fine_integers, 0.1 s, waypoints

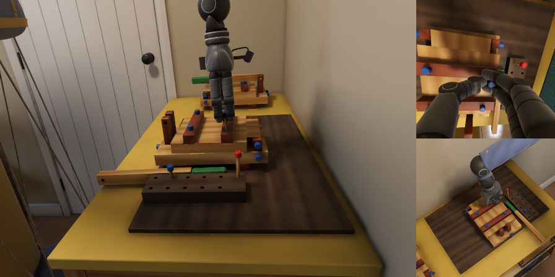R 746 -302 155, 1 -15 -99, -22 -97 14, 0, tips 0 -7 174, 15 1 173, -15 2 175. Base. Camera 605 -980 394, 12 91 -40, 98 -17 -8
74625,-30241,15481,29798,-3284,427,0,0,-661,17449,1517,53,17314,-1517,194,17487,0,0,0

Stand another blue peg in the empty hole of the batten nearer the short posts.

74647,-30296,15375,29736,-3290,555,0,0,-763,17150,1517,1049,17505,-1517,789,17479,1,-10,-8
